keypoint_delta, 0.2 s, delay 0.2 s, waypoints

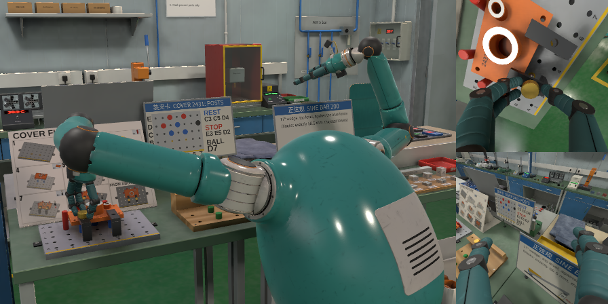R 264 144 1713, -77 42 49, 49 -11 86, 126, tips 0 -75 146, 12 74 147, -12 74 147. L -392 457 1278, -2 100 2, 75 3 -66, 31, tips 0 23 145, 12 -23 146, -12 -26 147. Base. Camera 547, 0 23 97, 100 1 0

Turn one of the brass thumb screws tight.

R501500500 L501500500509500506489500492t500502500i500500500m500500500 B500500500
